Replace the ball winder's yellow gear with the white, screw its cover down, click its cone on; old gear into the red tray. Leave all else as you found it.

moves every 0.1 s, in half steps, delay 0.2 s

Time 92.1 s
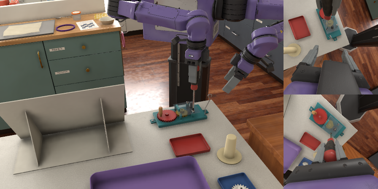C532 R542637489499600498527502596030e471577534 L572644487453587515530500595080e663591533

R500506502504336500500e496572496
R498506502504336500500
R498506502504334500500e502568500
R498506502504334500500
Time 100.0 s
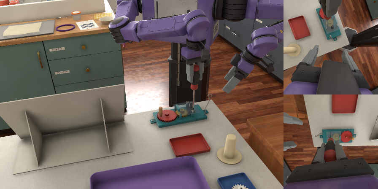C532 R542637489501600500407501462030e473599534 L573644487453587515530500595080e663591533

R500498502500594500500e492470497
R500498500500634500500
R498498500500652500500e486448499
R498498500500660500500
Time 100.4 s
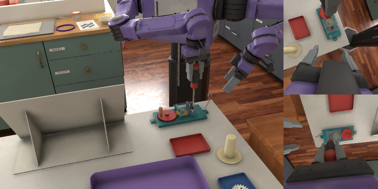C532 R542636489501600500401501488030e472595533 L572644487453587515530500595080e663591533

R498498502500662500500e494446500
R500500502500662500500
R500498502500662500500e498446504
R500500502500662500500
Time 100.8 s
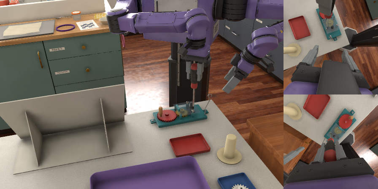C532 R542636489500600500424500565030e471586533 L572644487453587515530500595080e663591533

R500498502500662500500e508444505
R500498500500662500500
R500498500500662500500e511442509
R500498500500662500500
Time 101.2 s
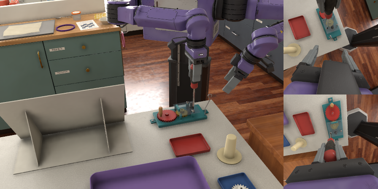C532 R542636489500600500500500600030e471577534 L573644487453587515530500595080e663591533

R500498500500664500500e517442513
R500498500500664500500
R500498500498664500500e523446516
R500498500498662500500
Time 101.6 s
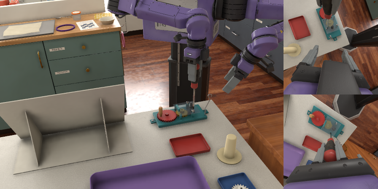C532 R542636489500600500575500566030e474568536 L573644487453587515530500595080e663591533

R500498500498662500500e531446518
R500498498500662500500
R500498498500662500500e537450522
R500498498500662500500e539454523
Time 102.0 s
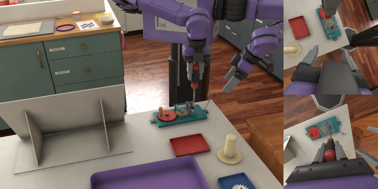C532 R543636489499600500599501486030e478559539 L572644487453587515530500595080e663591533

R500498498498654500500e525470516
R498500500498614500500
R498502500498568500500
R498510502
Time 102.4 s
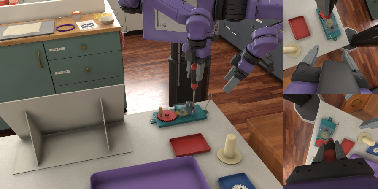C532 R543636489499600500556501417030e483554541 L573644487453587515530500595080e663591533

R500516500
hold
R500510500500492500500
R500506500500452500500e485520489
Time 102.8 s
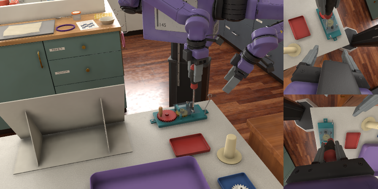C532 R543637489500600500538500407030e484554542 L572644487453587515530500595080e663591533

R500506500500406500500
R498506500502366500500e461548477
R498506500502346500500
R498506500502338498500e459558477
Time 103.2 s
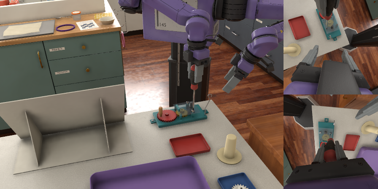C532 R543637489499600500560500420030e481557540 L573644487453587515530500595080e663591533

R498506500502336498500e463562478
R500506500502336498500
R500506500502336498500e469566482
R500506500502336498500
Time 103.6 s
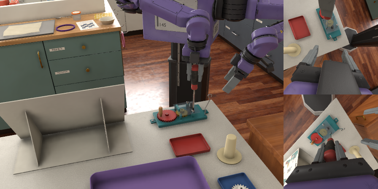C532 R542637489499600499600501491030e476565537 L573644487453587515530500595080e663591533

R500506502502336498500
R500506502502334498500
R500506502502334498500e481560491
R500506502502334498500
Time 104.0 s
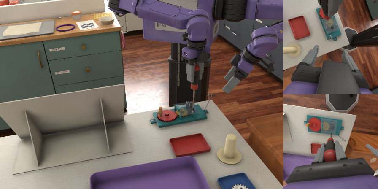C532 R542637489499600499573501569030e473572535 L572644487453587515530500595080e663592533

R500506500504336498500e486568493
R500506500504336498500
R500506502504336500500e498568494
R500506502502334500500
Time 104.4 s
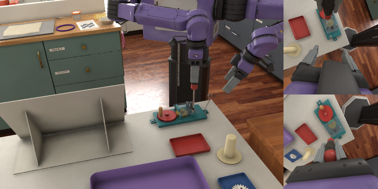C532 R542637489500600499495501600030e471581534 L573644487453587515530500595080e663592533

R500506502502334500500e502566498
R498506500504334500500
R498506500504336500500e510562501
R500506500504336500500e510562505
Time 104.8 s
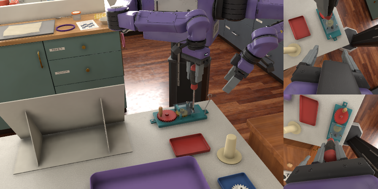C532 R542637489500600499421501562030e471590533 L573644487453587515530500595080e663591533

R500506502502344500500
R498506502502382500500
hold
R498506500502468500500
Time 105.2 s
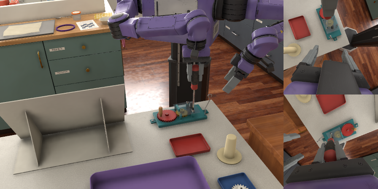C532 R542637489500600499401500483030e472597534 L573644487453587515530500595080e663591533

Re506512500
hold
hold
hold
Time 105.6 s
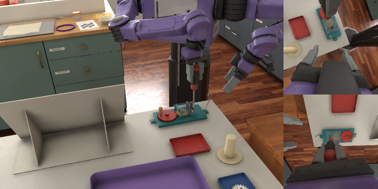C532 R542637489501600500407500463030e473599534 L573644487453587515530500595080e663591533

hold
R498486502
R494468502
R476452502
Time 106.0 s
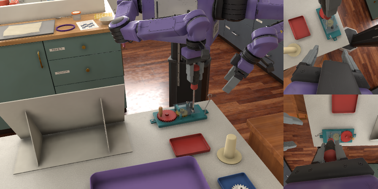C532 R542637489501600500407500462030e473599534 L573644487453587515530500595080e663591533

R452446505502496502500
R417452511500494500500e429478511
R387460512500492500500e404488522 L496500502500498498460
R367466515500492500500e388494533 L488502501502486494460
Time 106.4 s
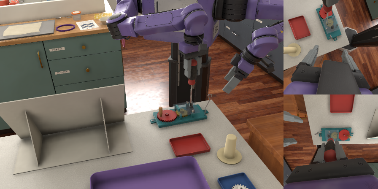C532 R537630490500600500408500461030e468594534 L573644487453587515530500595080e663591533

R357470516502492500500e385492540 L474504502509472489460
R354470518502492502500e391494547 L460506505515452483485
R355470516502492502500 L447508507520436477500
R359472517500490502500 L439510508522426473500
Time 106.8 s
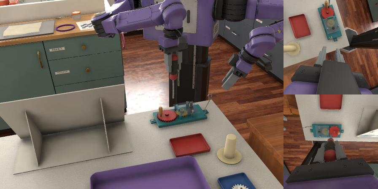C532 R517625492501600500409500457030e451594539 L570645487455589513519495598026e662591530

R367474515 L433510510524420472500
R387478512500492502500 L433510510524418472500
R415482510 L433510512526416472500
R447490507 L433510512524414472500
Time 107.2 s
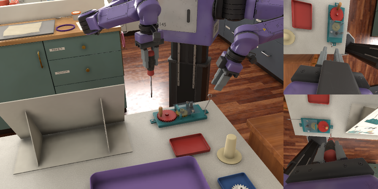C532 R496621494500600499411500454030e437592547 L560646488464593508478483596026e656589518

L433510512524414472500
L433510512520412473500e416492408
L433512512516412475500
L433520512512410475500
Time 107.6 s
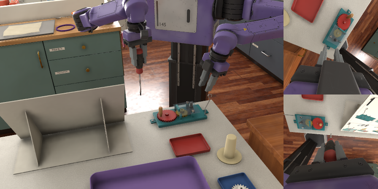C532 R490620495499600500412499452030e433591550 L550648490476597507436479574026e645587503

L433526512508410476500
L433536510506410476500
L433540510501410478500e386486440
L435544510501412480500e387488448
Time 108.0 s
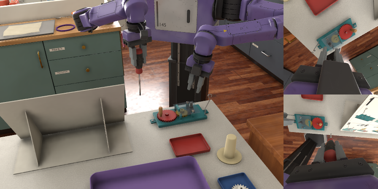C532 R490620495499600500412499452030e433591550 L540651492487599503408486536026e630585491

L437542510499416480500e391492457
L447536509499430484500
L459528509499446488500
L476518506498466494500
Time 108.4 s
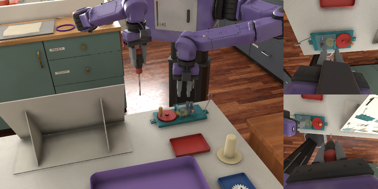C532 R490620495499600500412499452030e433591550 L530658493497600500400497492026e613583484

hold
hold
L500500500500498500500
L500500500
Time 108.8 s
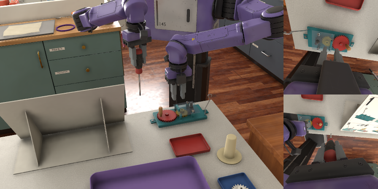C532 R490620495499600500412499452030e433591550 L527660494500600500403500477026e607583482

hold
hold
hold
hold
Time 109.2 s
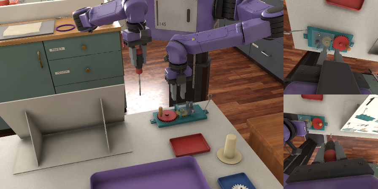C532 R490620495499600500412499452030e433591551 L527660494500600500403500477026e607583482

L500524500500500500497
L500548500
L500564502
Re500500500 L498564500e490536497
L500554502
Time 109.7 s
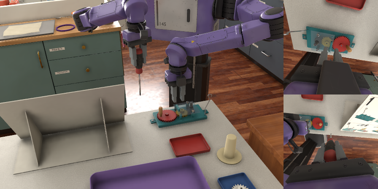C532 R490620495499600500412499452030e433591551 L527665494500600500403500477023e606585482

L500546500
L500530500
hold
hold
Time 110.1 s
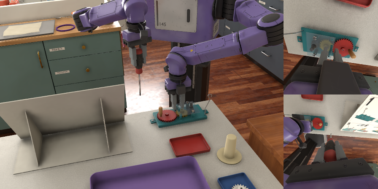C532 R490620495499600500412499452030e433591550 L527673494500600500403500477023e605589482

L500500502500500500477
hold
hold
L500500500
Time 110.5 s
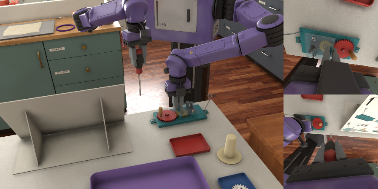C532 R490620495499600500412499452030e433591550 L527674494500600500403500477006e604589482

hold
L500494500
L500490500
L500486500
L500484500
hold
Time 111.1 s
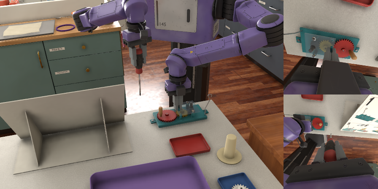C532 R490620495499600500412499452030e433591550 L527673494500600500403500477006e605589482

L500492500
hold
hold
hold
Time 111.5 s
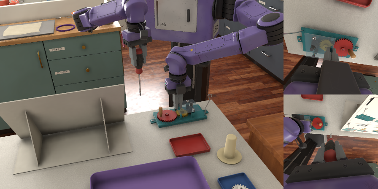C532 R490620495499600500412499452030e433591550 L527671494500600500403500477006e605588482

L500482500
L500462500e512486501
L500446500
L502438500
L506434496
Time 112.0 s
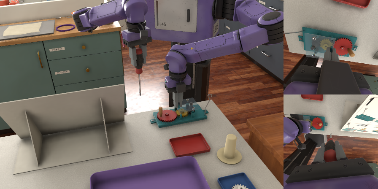C532 R490620494499600500412499452030e433591551 L527667494500600500403500477006e606586482

L511430489
L524416472e541464513
L541408455
L563414430
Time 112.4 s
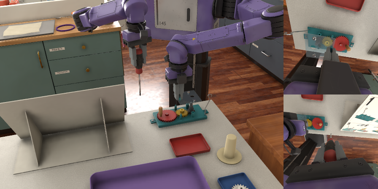C532 R490620495499600500412499452030e433591551 L528657492500600500403500477006e609581483

L580434413
L589470402e582508532
L589508402
L580556413
